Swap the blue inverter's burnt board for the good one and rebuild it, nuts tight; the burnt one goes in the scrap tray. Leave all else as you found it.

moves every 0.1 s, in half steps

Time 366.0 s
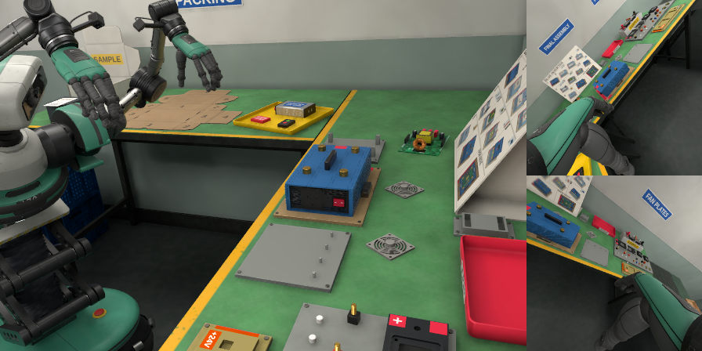C524 R417560468500600500576500435096t515488623i521606624m504606625r487607622l472604602e333552445 L449569560500600500424500565096t515512623i521394624m504394625r487393622l472396602e400580628

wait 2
R500502500
Re497494497 L500502500e501500502
Re495488495 Le502498507
Re491482494 Le502494509
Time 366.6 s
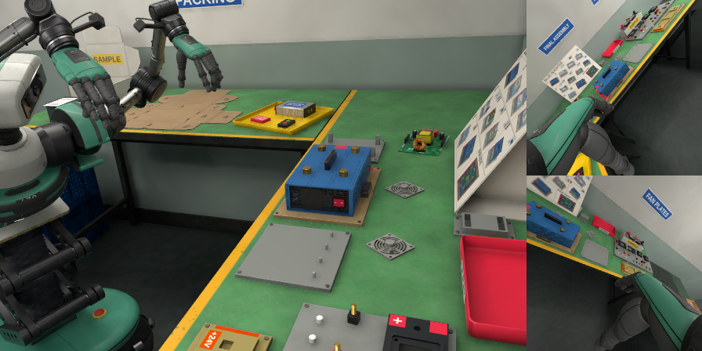C524 R417560468500600500576500435096t515488623i521606624m504606625r487607622l472604602e333551445 L449569560500600500424500565096t515512623i521394624m504394625r487393622l472396602e400579628

R500502500e491482494 Le497490510
Re491482494 L500504500e492486512
Re489478493 Le483476516
Re487472494 Le476466520
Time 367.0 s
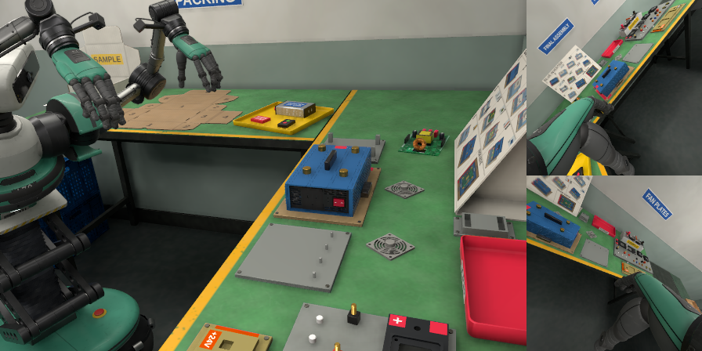C524 R417560468500600500576500435096t515488623i521606624m504606625r487607622l472604602e331547443 L449569560499600500424500566096t515512623i521394624m504394625r487393622l472396602e398577631

Re487470494 L500500500e471458521
R498502499e487468494 Le469452523
Re486466496 L502502501e467448524
Re486464498 Le467446524
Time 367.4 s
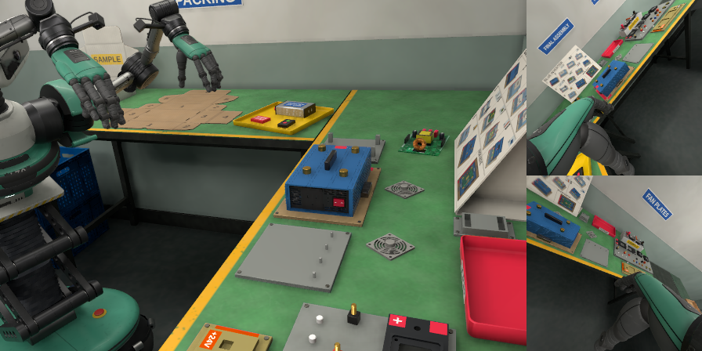C524 R417560468500600500576500435096t515488623i521606624m504606625r487607622l472604602e328540443 L449569560500600500425500566096t515512623i521394624m504394625r487393622l472396602e392568635

Re486466498 Le471448521
Re488466499 Le474448520
Re487466501 Le476448518
Re489466501 Le479448517
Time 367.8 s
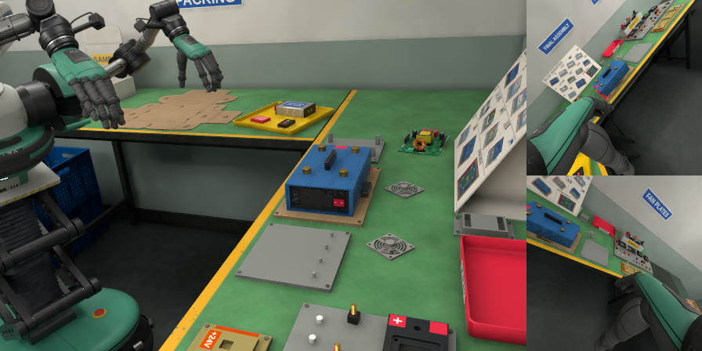C524 R417560468500600500576500435096t515488623i521606624m504606625r487607622l472604602e325533442 L449569560499600500425500566096t515512623i521394624m504394625r487393622l472396602e387557639

Re489464503 L499500502e481448516
Re489464503 Le484448514
Re489464503 Le486448513
Re490464506 Le489448511
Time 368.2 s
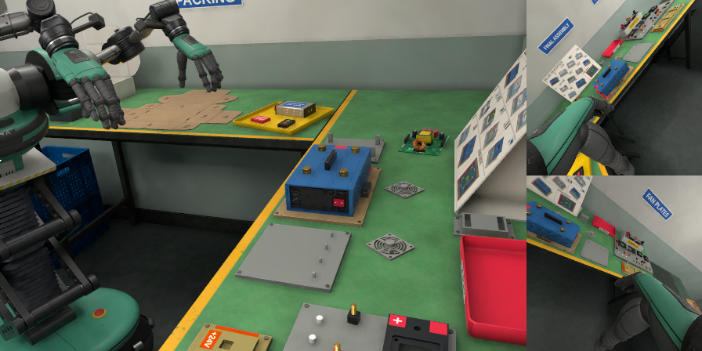C524 R417560468500600500576500435096t515488623i521606624m504606625r487607622l472604602e323526443 L449569560499600499424500566096t515512623i521394624m504394625r487393622l472396602e384547642

Re490464506 Le489450511
R498500499e492468506 Le491452510
Re492468506 Le494454509
R499498502e494468507 Le496454507
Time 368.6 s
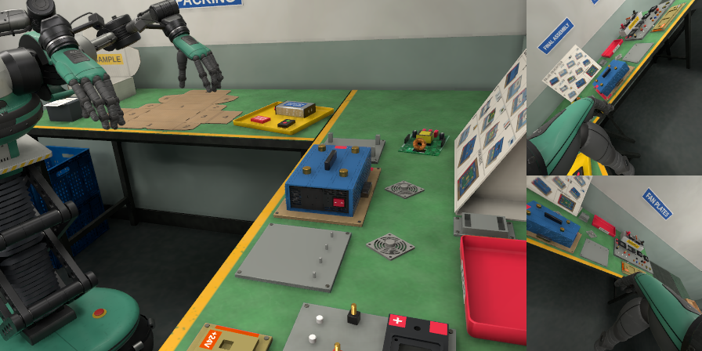C524 R417560468500600500576500435096t515488623i521606624m504606625r487607622l472604602e321519444 L449569560499600499424500566096t515512623i521394624m504394625r487393622l472396602e382537644

Re494466507 Le496454507
R499498502e494468507 L499498502e496456505
Re496474505 Le499464504
Re497482503 Le499474504
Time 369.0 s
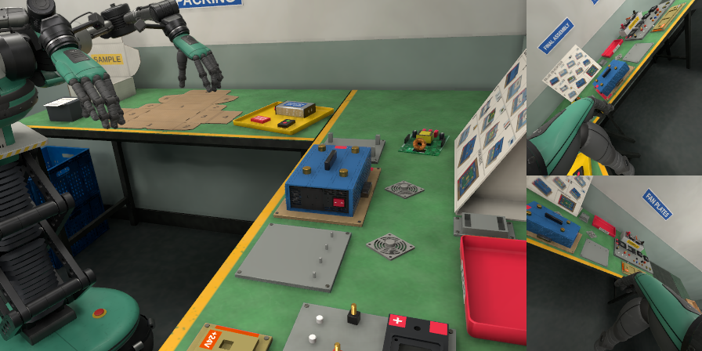C524 R416560469500600500576500435096t515488623i521606624m504606625r487607622l472604602e320513446 L449569560499600499424500565096t515512623i521394624m504394625r487393622l472396602e381529645

Re497484503 L500498500501500498500e499478502
Re497488503 Le499484502
R500496500
R498494499e499492502 L498494499e500490500
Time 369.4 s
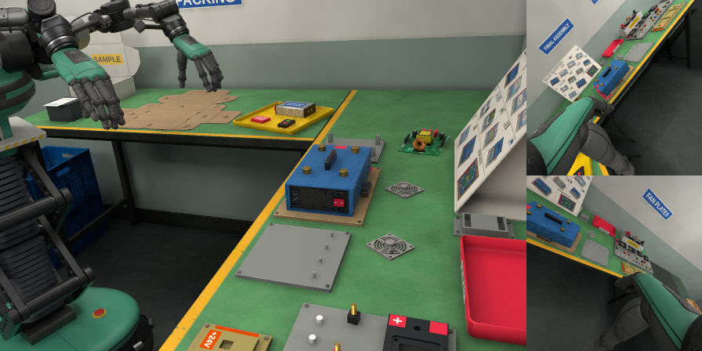C524 R417560468500600500576500435096t515488623i521606624m504606625r487607622l472604602e320510446 L449569560500600499424500565096t515512623i521394624m504394625r487393622l472396602e381525646

hold
L500496500
hold
R500498500
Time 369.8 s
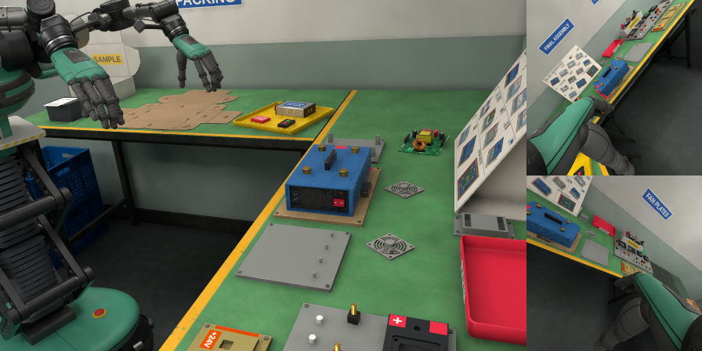C524 R416560468500600500576500435096t515488623i521606624m504606625r487607622l472604602e320510446 L449569560500600499424500565096t515512623i521394624m504394625r487393622l472396602e381524646

hold
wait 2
B502501501
B505502502
B509503504
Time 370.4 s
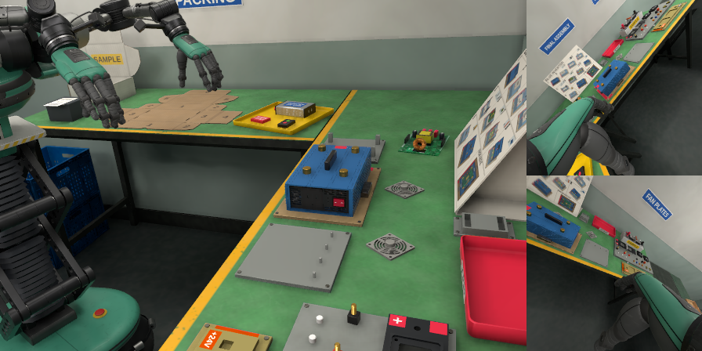C524 R417560469500600500576500436096t515488623i521606624m504606625r487607622l472604602e321510446 L449569561500600499424500565096t515512623i521394624m504394625r487393622l472396602e382524646

L502500499 B512504505
B516505507
B520507508
B523508510
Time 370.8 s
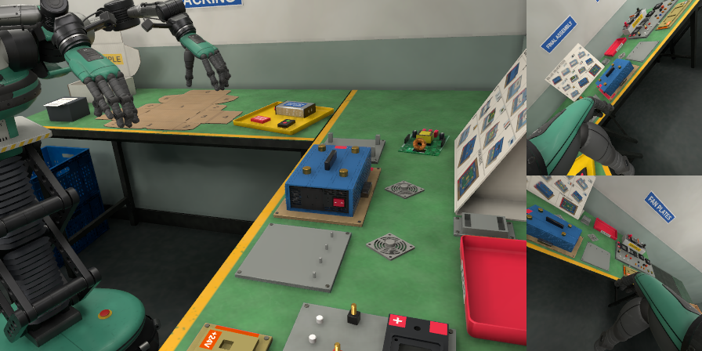C524 R424560468500600500578500437096t515488623i521606624m504606625r487607622l472604602e329510444 L455569561500600499423500564096t515512623i521394624m504394625r487393622l472396602e386524645

B526510511
B529510513
B532512514
B535512516
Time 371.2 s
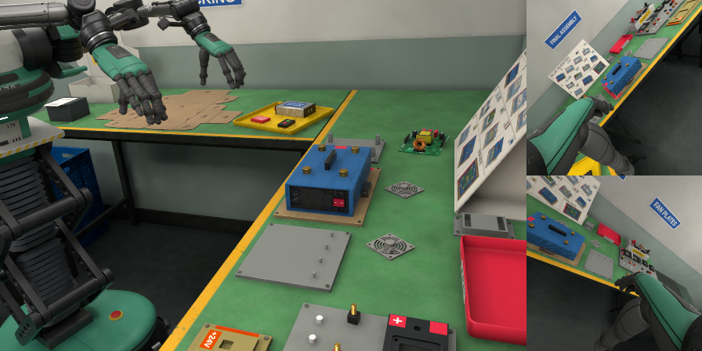C524 R439560468500600500580500440096t515488623i521606624m504606625r487607622l472604602e344510441 L466569562500600499421500561096t515512623i521394624m504394625r487393622l472396602e394524644

B537514516
B540514517
B541515518
B543515519
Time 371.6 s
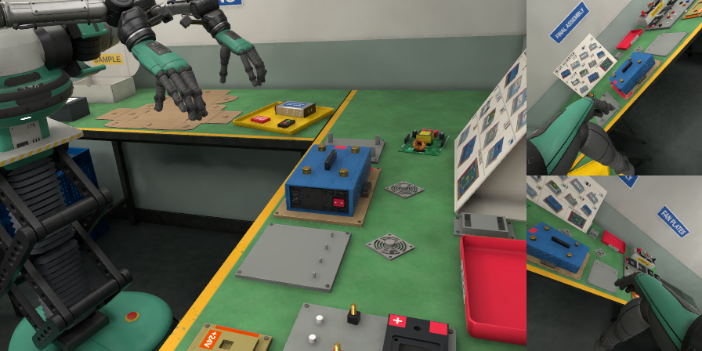C524 R458560469500600500583500444096t515488623i521606624m504606625r487607622l472604602e364510437 L481569564500600499418500557096t515512623i521394624m504394625r487393622l472396602e405524642

B544516519
B546517520
B546517520
B547517520
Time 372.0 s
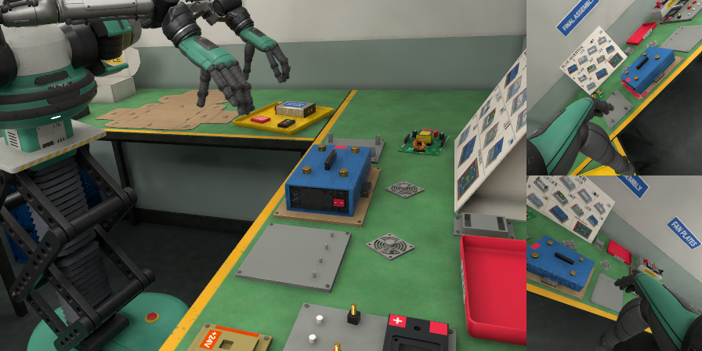C524 R480560471500600500586500448096t515488623i521606624m504606625r487607622l472604602e389510434 L498569567500600499415500553096t515512623i521394624m504394625r487393622l472396602e418524641

B547517520
B547517521
B546517521
B545516520
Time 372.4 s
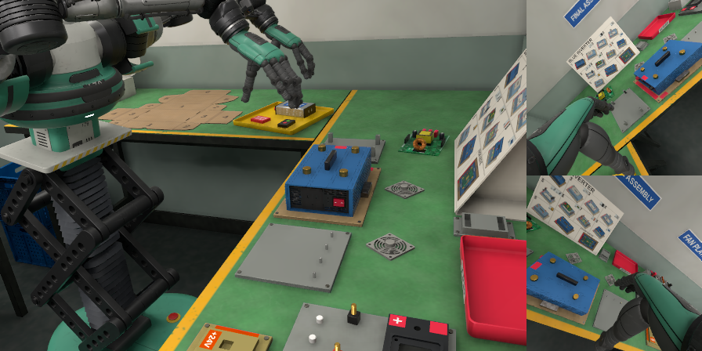C524 R504560475500600500588500453096t515488623i521606624m504606625r487607622l472604602e414510433 L515569572500600499412500548096t515512623i521394624m504394625r487393622l472396602e431524641

B545516519
B544516519
B542515518
B539514517
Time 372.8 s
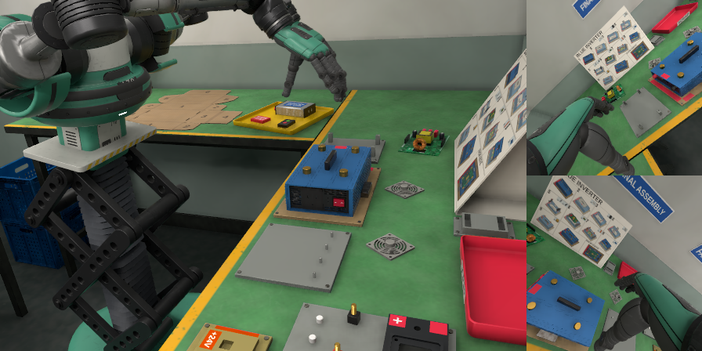C524 R525560480500600500591500458096t515488623i521606624m504606625r487607622l472604602e438510433 L532569577500600499410500543096t515512623i521394624m504394625r487393622l472396602e444524641

B538513516
B536513516
B533512515
B530511513
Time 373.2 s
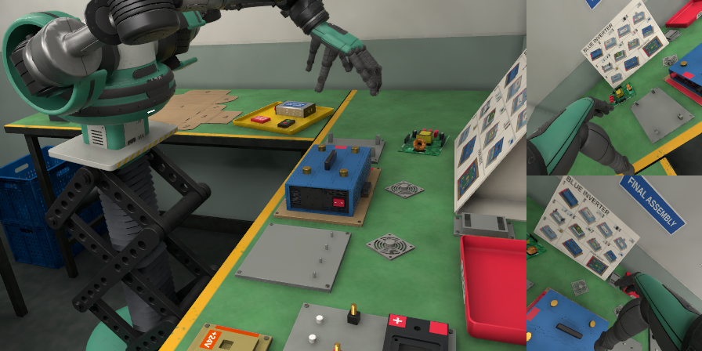C524 R542560484500600500593500462096t515488623i521606624m504606625r487607622l472604602e457510433 L545569581500600499408500539096t515512623i521394624m504394625r487393622l472396602e454524642

B527510512
B524508510
B520507509
B517506507
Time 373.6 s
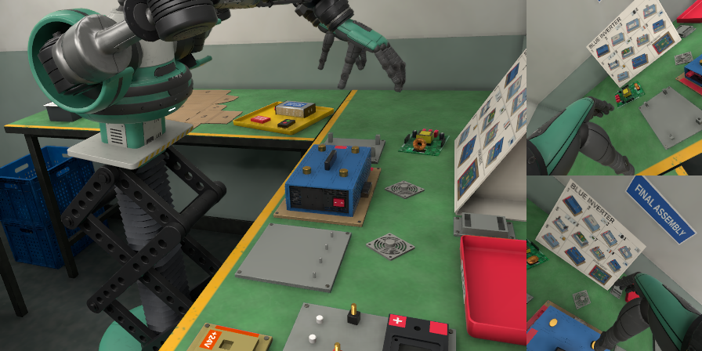C524 R554560488500600500594500465096t515488623i521606624m504606625r487607622l472604602e470510434 L553569585500600499407500536096t515512623i521394624m504394625r487393622l472396602e461524643

B513505506
B510503504
B506502503
hold
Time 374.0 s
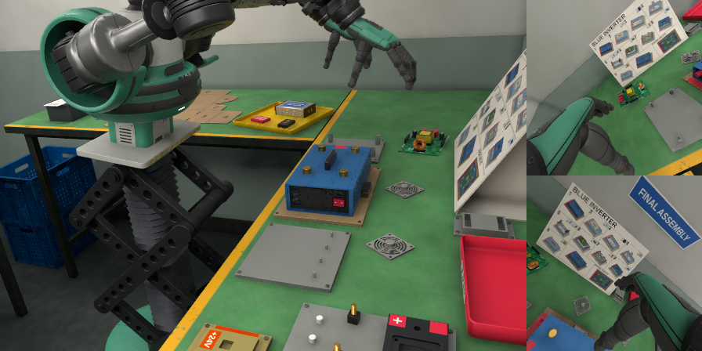C524 R559560490500600500594500466096t515488623i521606624m504606625r487607622l472604602e476510435 L557569587500600499406500535096t515512623i521394624m504394625r487393622l472396602e464524643

hold
hold
hold
hold
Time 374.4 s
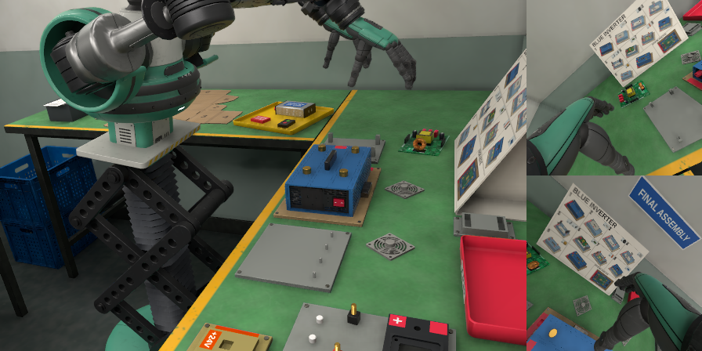C524 R559560490500600500594500466096t515488623i521606624m504606625r487607622l472604602e476510435 L557569587500600499406500535096t515512623i521394624m504394625r487393622l472396602e464524644

hold
hold
Li501500500r500511501l500502501
Li502500500m501500500r500542494l502524507
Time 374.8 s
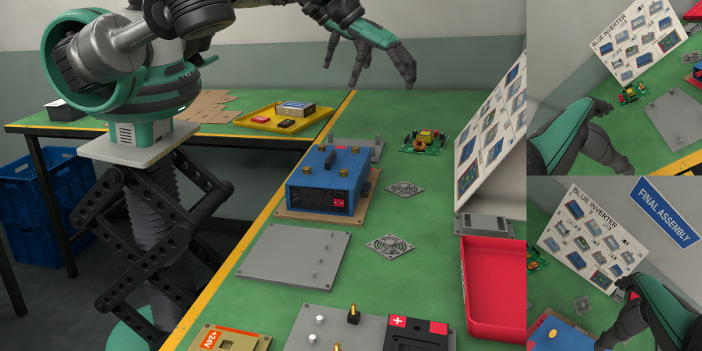C524 R559560490500600500594500466096t515488623i521606624m504606625r487607622l472604602e476510435 L557569587500600499406500535096t515512623i521394624m504394625r488396622l472396603e464524644

Li502500500m502500500r502563467l506554496
Lr503549448l507560468
Lr502521458l505537455
Ll501510466
